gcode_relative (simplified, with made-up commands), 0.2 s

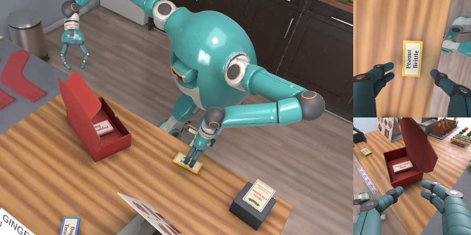R 523 -255 190, 32 69 -65, 91 -42 1, 36, tips 0 -27 145, 12 26 146, -12 26 146. L 341 319 78, 5 -13 -99, -92 -38 0, 76, tips 0 47 145, 12 -46 147, -12 -45 147. Base. Camera 1001 817 1128, -50 -48 -72, -77 63 12

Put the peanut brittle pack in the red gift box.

T1 G91 G1 X0.0 Y0.0 Z0.0 A0.0 B0.0 C0.0 S35.8
T2 G91 G1 X-0.3 Y-0.1 Z-22.2 A0.1 B0.4 C-0.4 S75.9
